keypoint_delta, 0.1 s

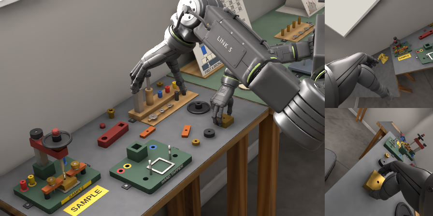R 150 992 1619, 0 100 0, -66 0 -75, 44, tips 13 12 105, 19 69 105, 5 69 105, -8 34 51, -17 33 47. L -41 538 1024, 0 100 0, 97 0 -26, 81, tips 13 10 103, 18 -89 104, 3 -90 105, -11 -90 102, -24 -88 86. Base. Camera 1010, -3 50 87, 100 7 0

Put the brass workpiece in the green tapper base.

R490482488491499488508500513t504537487i499479496m500480494r500500499l500500499 L500500500500500501500500501 B500500500
